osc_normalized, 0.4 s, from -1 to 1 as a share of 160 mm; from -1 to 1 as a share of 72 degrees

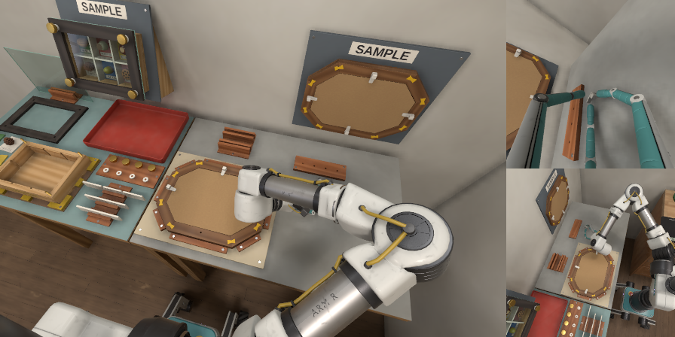R 613 -369 876, 58 -70 -42, -27 33 -91, 27, tips 0 -19 199, 17 10 199, -17 10 200. Base. Camera 186 -238 1583, 53 13 -84, 25 -97 1

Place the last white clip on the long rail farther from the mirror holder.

[0.040, -0.051, -0.030, 0.000, 0.000, 0.000, 0.69, 0.000, 0.000, 0.000, 0.000, 0.000, 0.000, 0.000, 0.000, 0.000, 0.000, 0.000, 0.000]
